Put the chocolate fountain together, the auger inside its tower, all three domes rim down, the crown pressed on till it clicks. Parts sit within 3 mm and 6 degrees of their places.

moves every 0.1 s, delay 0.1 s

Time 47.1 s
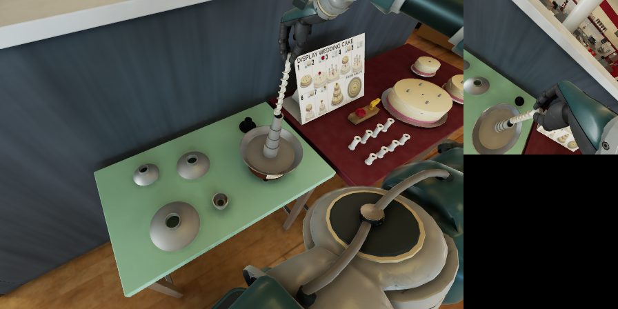C554 R537577385500600500449500586004t515536624i524554625m506556625r490543556l478542551e603541302 E459554

R500492499
Rt501511497
R499497498i499494498
Rm500494498
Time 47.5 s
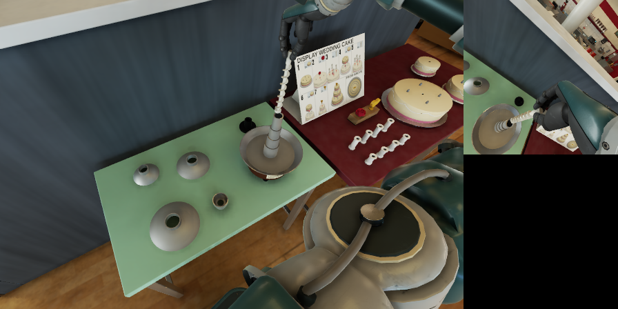C554 R537575385500600500449500586004t515536624i524554625m506556625r490543556l478542551e603542302 E459554

Rt501511496
hold
hold
hold
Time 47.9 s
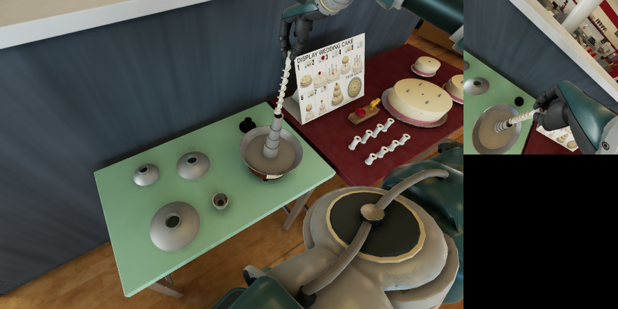C554 R537575385500600500449500586004t515536624i525554625m507556625r490543556l478542551e603542302 E459554

R500499498
R501500496
R502501494
R503501493
R502501495
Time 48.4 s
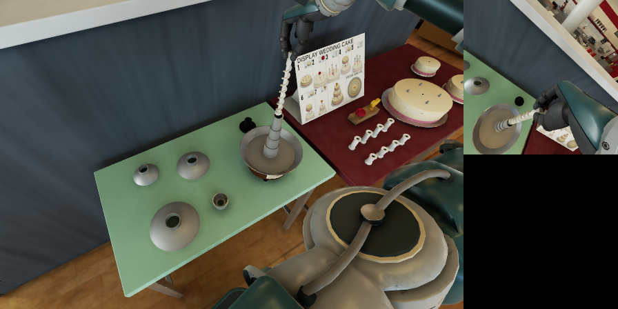C554 R538576383500600500449500586004t515536624i525554625m507556625r490543556l478542551e604541300 E459554

R501501497
R499502498
R499502499
R499503499
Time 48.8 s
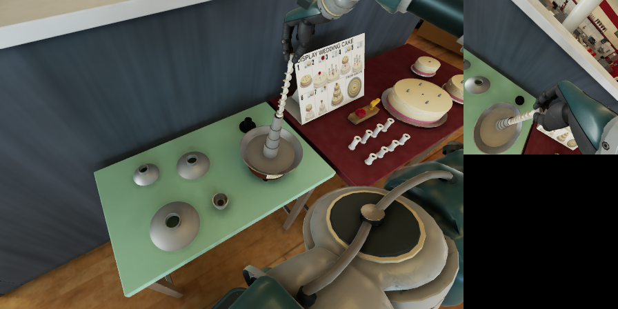C554 R538577383500600500449500586004t515536624i525554625m507556625r490543556l478542551e604540300 E459554

R499504499
R500505498
R500505498
R500505498
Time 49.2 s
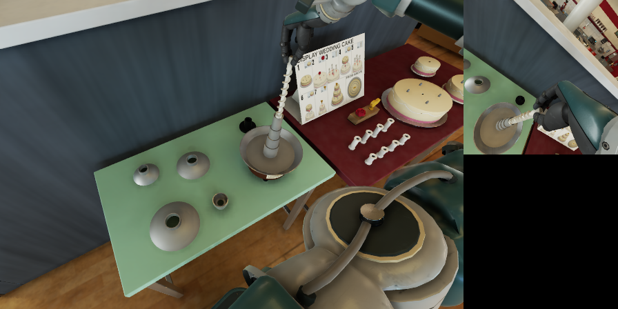C554 R538579383500600500449500586004t515536624i525554625m507556625r490543556l478542551e605540300 E459554

R499504499
R499503499
hold
hold
